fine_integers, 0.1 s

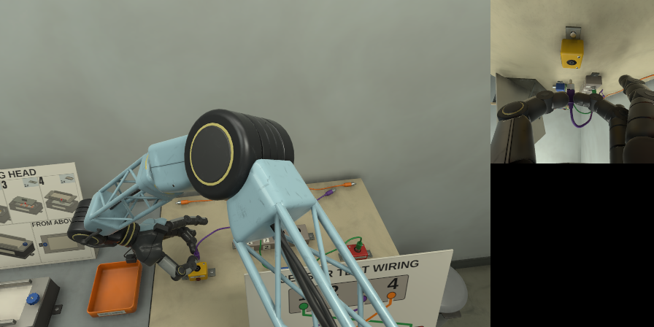R 625 335 949, 5 -74 -68, 100 7 0, 6, tips 0 -18 158, 30 90 178, 0 12 162, -30 94 177. Base. Camera 169 183 1719, 72 1 -69, -3 -100 -4
62493,33499,94918,16563,17851,-7294,608,0,-1771,15800,3034,8971,17776,0,1167,16243,-3034,9431,17676,0,0,0

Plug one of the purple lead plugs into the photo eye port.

62372,34075,93234,16325,17103,-7004,0,0,-734,15170,3034,9234,17754,0,-516,15250,-3034,9376,17699,4,1,-2
